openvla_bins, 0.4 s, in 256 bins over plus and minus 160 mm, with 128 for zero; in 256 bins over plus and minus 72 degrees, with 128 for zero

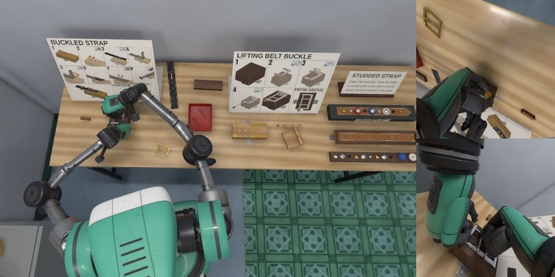R -422 -98 1155, -26 32 91, -94 11 -31, 0, tips 21 44 81, 18 42 122, 6 43 74, -10 40 66, -22 38 60. L -420 -52 1158, -59 -45 67, -65 -22 -73, 9, tips 16 -29 124, 16 -61 125, 7 -44 63, -10 -43 56, -22 -42 51. Base. Camera 1149, 1 -28 -96

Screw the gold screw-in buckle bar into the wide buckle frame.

128 128 128 128 128 128 0 128 128 128 128 128 128 128 128 128 128 128 128 128 128 128 128 128 128 128 129 128 39 127 129 128 127 125 128 127 129 133 128 130 134 128 130 132 128 128 128
